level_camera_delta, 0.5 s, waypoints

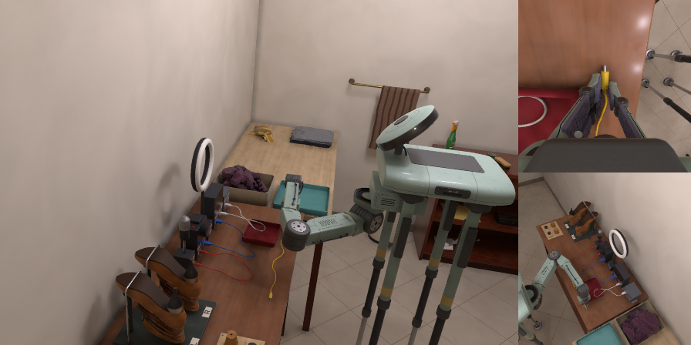R 223 1100 1801, 2 100 9, 98 0 -18, 10. Base. Camera 1921, 3 42 91, 100 -8 0

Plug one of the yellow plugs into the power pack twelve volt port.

R475365528499480500490 B500500500
